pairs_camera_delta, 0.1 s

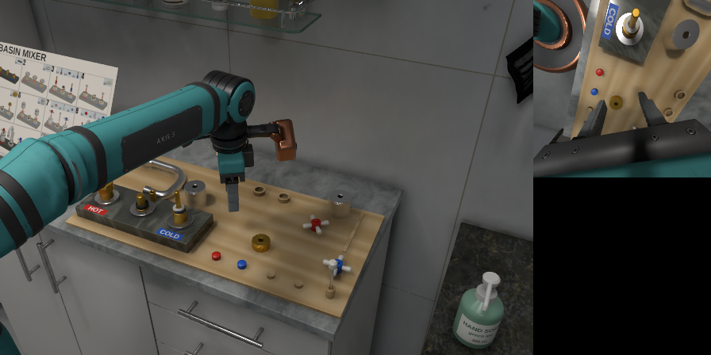R -71 37 1064, 0 81 59, -14 -58 80, 56. Base. Camera 779, -1 -81 -58

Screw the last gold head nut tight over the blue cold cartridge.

position x=+46 y=+42 z=+8 rotation rx=-0.1 ry=-7.7 rz=-6.0 | base forward=+0 left=+0 turn_left=+0.0
